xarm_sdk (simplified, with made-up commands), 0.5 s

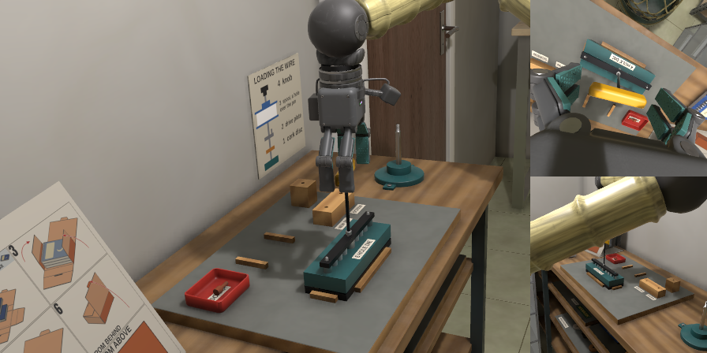R 581 -18 184, 0 0 -100, -17 99 0, 110. Base. Camera 191 883 568, 48 -80 -36, -87 -48 -10
arm.set_servo_cartesian([581.3, -18.2, 184.5, 179.9, 0.0, -170.3])
arm.set_gripper_position(836)
base.move(0.0, 0.0, 0.0)

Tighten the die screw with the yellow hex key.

arm.set_servo_cartesian([580.4, -18.4, 184.9, 179.9, 0.0, -170.7])
arm.set_gripper_position(383)
